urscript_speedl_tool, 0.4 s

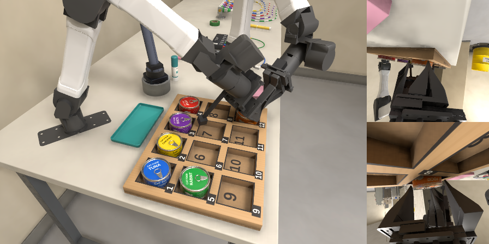R 185 407 528, 69 65 33, -44 1 90, 75. L 240 411 559, -61 60 -52, 65 0 -76, 0. Camera 447, 0 64 76, 100 1 0

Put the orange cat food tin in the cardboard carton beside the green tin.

speedl(in_tool([0.000, 0.000, 0.000, 0.00, 0.00, -0.01]), a=5) # right
rq_move(69) # right
speedl(in_tool([0.000, 0.000, 0.000, 0.00, 0.00, 0.00]), a=5) # left
rq_move(255) # left
